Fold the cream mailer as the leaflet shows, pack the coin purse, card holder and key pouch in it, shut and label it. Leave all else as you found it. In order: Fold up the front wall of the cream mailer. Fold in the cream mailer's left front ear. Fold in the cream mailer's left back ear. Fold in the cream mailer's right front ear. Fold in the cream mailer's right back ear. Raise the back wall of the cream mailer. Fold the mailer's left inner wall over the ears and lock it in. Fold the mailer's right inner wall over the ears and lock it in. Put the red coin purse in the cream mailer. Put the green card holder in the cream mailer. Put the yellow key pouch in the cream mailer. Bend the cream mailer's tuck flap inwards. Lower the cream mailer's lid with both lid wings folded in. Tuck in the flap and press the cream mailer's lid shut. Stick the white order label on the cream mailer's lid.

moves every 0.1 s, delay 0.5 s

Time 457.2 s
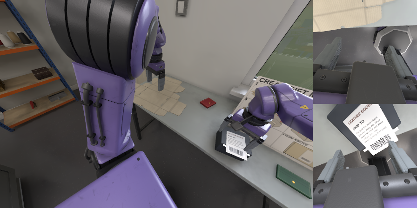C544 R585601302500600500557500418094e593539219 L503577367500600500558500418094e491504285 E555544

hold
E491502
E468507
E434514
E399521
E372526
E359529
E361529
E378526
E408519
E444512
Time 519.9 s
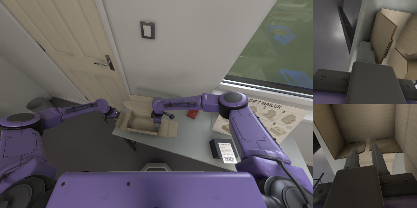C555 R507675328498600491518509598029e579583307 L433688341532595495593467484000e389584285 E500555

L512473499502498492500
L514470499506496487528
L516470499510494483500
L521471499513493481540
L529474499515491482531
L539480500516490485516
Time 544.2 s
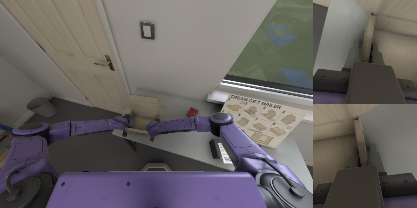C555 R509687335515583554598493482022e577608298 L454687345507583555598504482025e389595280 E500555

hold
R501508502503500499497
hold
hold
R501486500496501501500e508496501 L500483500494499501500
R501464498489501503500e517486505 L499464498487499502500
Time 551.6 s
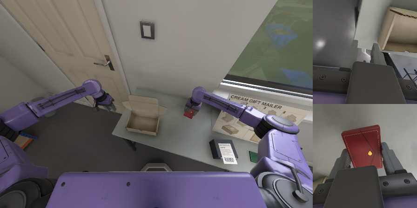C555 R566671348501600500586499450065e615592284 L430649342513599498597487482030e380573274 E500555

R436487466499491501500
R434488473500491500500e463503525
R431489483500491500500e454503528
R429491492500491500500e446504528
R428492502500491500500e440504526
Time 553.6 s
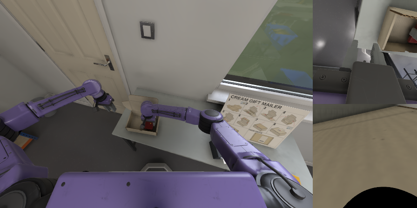C555 R491686332501600499598499482065e564606299 L430649342513599498597487482030e380573274 E500555

hold
R500477500
R501454500e513481510
R502433499e519472514
R507427497500499500514e523469513
R523434493500495500500e536471510
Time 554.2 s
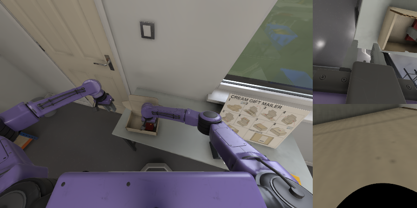C555 R492688332501600500599499483077e564607298 L430649342513599498597487482030e380573274 E500555

R541446488500491500500e550474504
R559461484499487499500e564480495
R569470482499484499500e570484487
R574478480499483499500e572487479
R576484478499483499500e572489472
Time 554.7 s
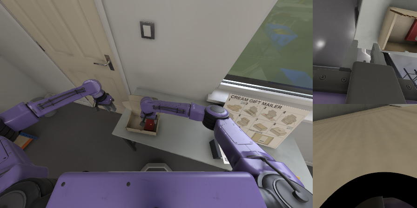C555 R493668331500600501599500483091e571598302 L430649342513599498597487482030e380573274 E500555

R576489477499483499500e571490465
R577495476499482499500e568491458
R577500475499482499500e565492451
R577506474499482499500e561490446
R576509473499483500500e556488441
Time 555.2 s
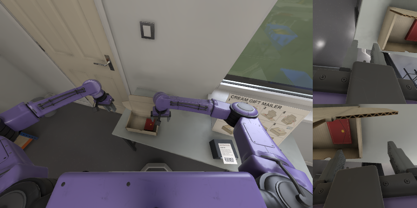C555 R517656325500600501600500502091e595592298 L430649342513599498597487482030e380573274 E500555

R576511473500483500500e551486436
R576511473500483500500e546482432
R575511473500482499500e539479432
R575511474500482499500
R575511474500483499500
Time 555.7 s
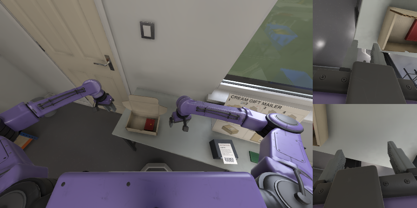C555 R542655317500600500597500522091e615589285 L430649342513599498597487482030e380573274 E500555

R575511474500483499500
R575511474499483499500
R574511473499483499500
R575511474500483500500
R575511474500483500500
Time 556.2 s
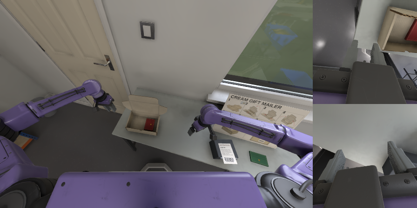C555 R570659307500600501590500544091e633583260 L430649342513599498597487482030e380573274 E500555

R575511474500483500500e497473456
R575511474500482499500e495477465
R575511474500482499500
R575511474500482499500
R575511474500483500500
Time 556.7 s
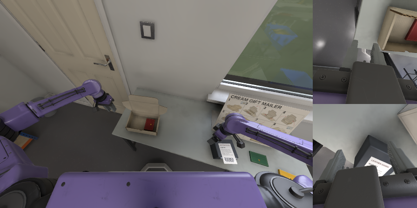C555 R598663298500600500578500562091e638571237 L430649342513599498597487482030e380573274 E500555

R575511474500483500500
R575511474500483500500
R575511474500482499500
R575511474500482499500
R575511474501482499500
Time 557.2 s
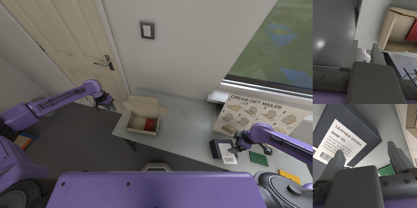C555 R626668288500600500563500578091e637563222 L430649342513599498597487482030e380573274 E500555

R571510475500483500500
R553507481
R532504489500492499500
hold
hold
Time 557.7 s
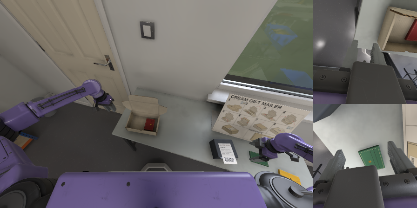C555 R654672278500600500544500590091e635562218 L430649342513599498597487482030e380573274 E500555

hold
R500500500500500500500
R500500500
hold
hold
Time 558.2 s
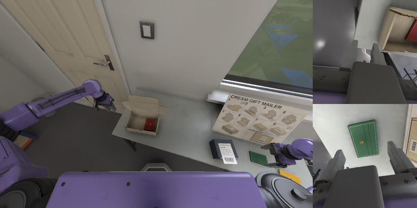C555 R670674272500600500532500595091e636564218 L430649342513599498597487482030e380573274 E500555

R502517500
R504534499
R504545499
R504542500
R502529500
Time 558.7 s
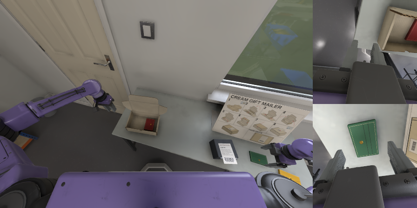C555 R670674272500600500531500595091e636564218 L430649342513599498597487482030e380573274 E500555

hold
R500506499
hold
hold
R500500500500500500469
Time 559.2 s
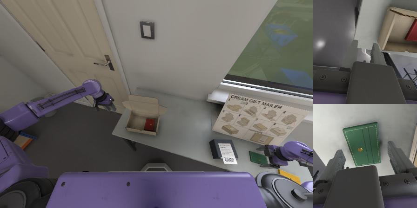C555 R671687272500600500531500595091e637570227 L430649342513599498597487482030e380573273 E500555

hold
hold
hold
hold
hold
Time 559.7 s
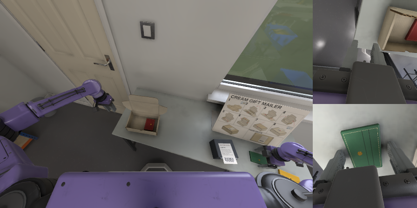C555 R671689272500600500531500595091e638571228 L430649342513599498597487482030e380573274 E500555

R500498500500500500504
R500490500
R500479500
R500463500
R500452500e494480471
R500459500e495482478
R500473499
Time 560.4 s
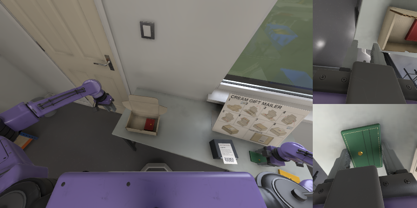C555 R671689272500600500531500595067e638571228 L430649342513599498597487482030e380573274 E500555

hold
hold
hold
hold
R479495507500505500500
